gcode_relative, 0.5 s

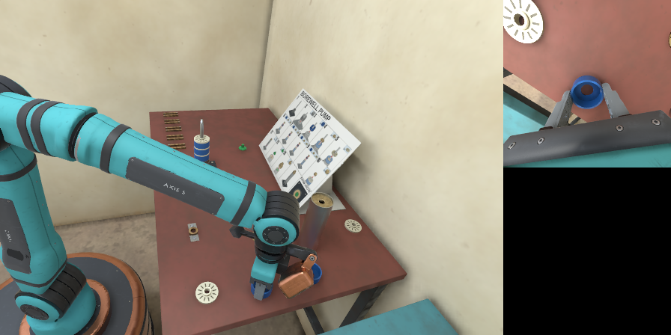R 663 -110 22, 0 0 -100, 33 94 0, 51. Camera 559 -475 624, 9 81 -58, 99 -4 11

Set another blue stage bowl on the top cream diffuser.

G91 G1 X-5.7 Y14.3 Z46.9 A0.0 B0.0 C0.0 S46.1
